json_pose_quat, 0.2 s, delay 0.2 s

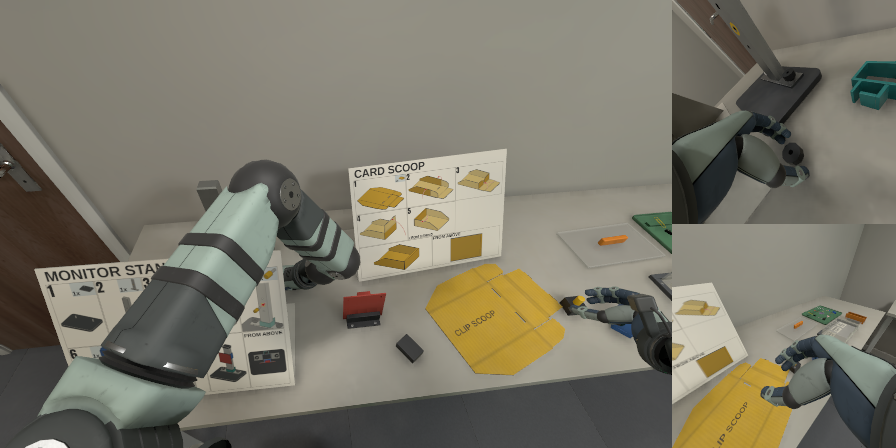R 536 -254 230, 41 58 -71, 80 -60 -2, 34, tips 13 16 105, 20 62 105, 5 62 105, -8 34 55. L 487 308 19, 24 5 -97, 23 -97 1, 45, tips 13 -11 104, 20 -68 106, 5 -68 106, -8 -34 55. Base. Head 23 46. Camera 129 31 692, 64 28 -72, 40 -92 0
{"right": {"position": [0.536, -0.254, 0.230], "rotation": [0.181, -0.827, -0.411, -0.337], "gripper": 0.034, "thumb": [0.013, 0.016, 0.105], "index": [0.020, 0.062, 0.105], "middle": [0.005, 0.062, 0.105], "ring": [-0.008, 0.034, 0.055]}, "left": {"position": [0.487, 0.308, 0.019], "rotation": [0.009, -0.986, -0.114, -0.124], "gripper": 0.045, "thumb": [0.013, -0.011, 0.104], "index": [0.020, -0.068, 0.106], "middle": [0.005, -0.068, 0.106], "ring": [-0.008, -0.034, 0.055]}, "base": [0.000, 0.000, 0.000], "head": [0.409, 0.798]}

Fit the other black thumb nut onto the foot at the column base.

{"right": {"position": [0.536, -0.253, 0.230], "thumb": [0.013, 0.015, 0.105], "middle": [0.005, 0.063, 0.105]}, "left": {"position": [0.487, 0.307, 0.019], "rotation": [0.008, -0.986, -0.114, -0.124], "gripper": 0.034, "thumb": [0.013, -0.016, 0.104], "index": [0.020, -0.063, 0.106], "middle": [0.005, -0.062, 0.106]}}
